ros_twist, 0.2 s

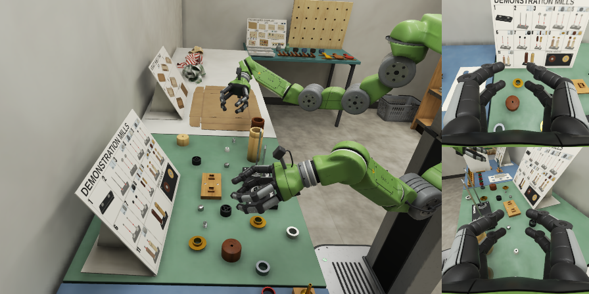R 653 -264 1003, 33 87 -37, 94 -35 0, 35, tips 18 -26 147, 18 25 147, -18 26 146, -18 -25 147. L 661 276 1016, 90 -8 -44, -9 -100 0, 35, tips 18 26 146, 18 -26 146, -18 -26 147, -18 25 147. Base. Camera 739 822 1480, -4 -85 -52, -100 2 5

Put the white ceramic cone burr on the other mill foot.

right_twist: {linear: {x: -0.001, y: 0.003, z: -0.088}, angular: {x: 0.00, y: 0.00, z: 0.00}}
right_gripper: {position: 0.035}
right_thumb: {thumb_x: 0.000, thumb_y: 0.000, thumb_z: 0.000}
right_index: {index_x: 0.000, index_y: 0.000, index_z: 0.000}
right_middle: {middle_x: 0.000, middle_y: 0.000, middle_z: 0.000}
right_ring: {ring_x: 0.000, ring_y: 0.000, ring_z: 0.000}
left_twist: {linear: {x: 0.000, y: 0.000, z: 0.000}, angular: {x: 0.00, y: 0.00, z: 0.00}}
left_gripper: {position: 0.036}
left_thumb: {thumb_x: 0.000, thumb_y: 0.000, thumb_z: 0.000}
left_index: {index_x: 0.000, index_y: 0.000, index_z: 0.000}
left_middle: {middle_x: 0.000, middle_y: 0.000, middle_z: 0.000}
left_ring: {ring_x: 0.000, ring_y: 0.000, ring_z: 0.000}
cmd_vel: {linear: {x: 0.000, y: 0.000}, angular: {z: 0.00}}
